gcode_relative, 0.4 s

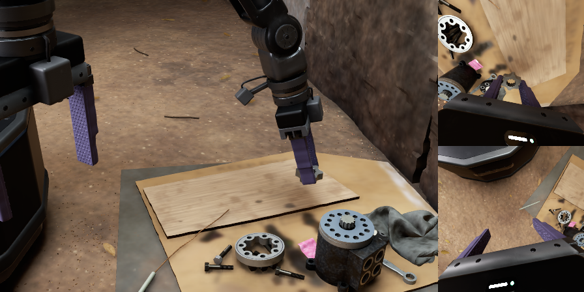R 461 20 299, 0 0 -100, 0 100 0, 110. L 581 497 91, 28 9 -96, -30 95 0, 44. Camera 855 -278 601, -45 74 -50, 85 52 1

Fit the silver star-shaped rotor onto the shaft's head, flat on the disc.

T2 G91 G1 X54.9 Y-61.0 Z34.8 A-0.1 B0.0 C-3.0 S34.6
